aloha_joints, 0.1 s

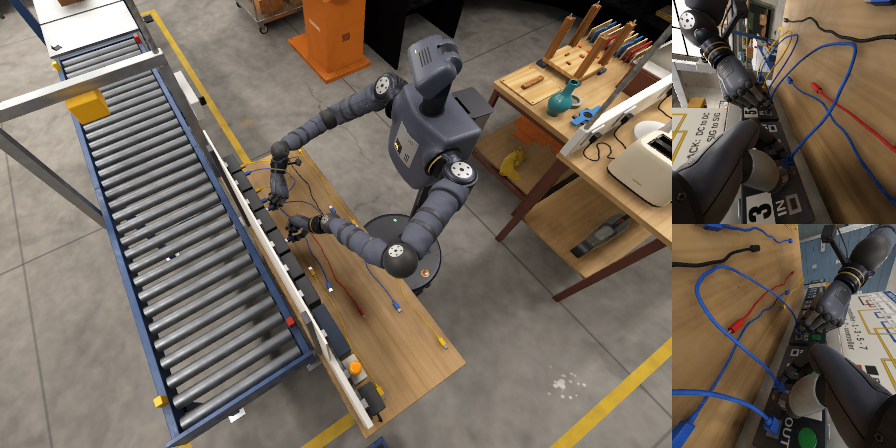R joints 40 33 -39 91 74 -56 -85, 620 -108 92, 65 14 -75, -18 98 3, 4, tips 16 33 124, 16 60 126, 7 45 64, -10 42 57, -22 42 51. L joints 92 35 -118 105 21 -29 26, 590 58 93, 64 10 -76, -18 98 -2, 4, tips 15 -34 124, 15 -61 126, 7 -45 63, -10 -42 57, -21 -41 52. Torso joints 770. Base. Camera 630 673 1227, -17 -46 -87, -93 37 -2
[1.602, 0.610, -2.064, 1.840, 0.373, -0.504, 0.445, 0.04, 0.015, -0.034, 0.124, 0.015, -0.061, 0.126, 0.007, -0.045, 0.063, -0.010, -0.042, 0.057, -0.021, -0.041, 0.052, 0.692, 0.569, -0.676, 1.593, 1.290, -0.977, -1.487, 0.04, 0.016, 0.033, 0.124, 0.016, 0.060, 0.126, 0.007, 0.045, 0.064, -0.010, 0.042, 0.057, -0.022, 0.042, 0.051, 0.770, 0.000, 0.000, 0.000]

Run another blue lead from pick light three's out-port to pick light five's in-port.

[1.603, 0.605, -2.067, 1.822, 0.381, -0.490, 0.440, 0.00, 0.016, -0.042, 0.122, 0.017, -0.052, 0.124, 0.007, -0.045, 0.064, -0.010, -0.042, 0.057, -0.021, -0.041, 0.051, 0.701, 0.561, -0.677, 1.575, 1.294, -0.979, -1.495, 0.00, 0.017, 0.041, 0.122, 0.017, 0.052, 0.124, 0.007, 0.045, 0.064, -0.010, 0.042, 0.057, -0.021, 0.042, 0.052, 0.770, 0.000, 0.000, 0.000]
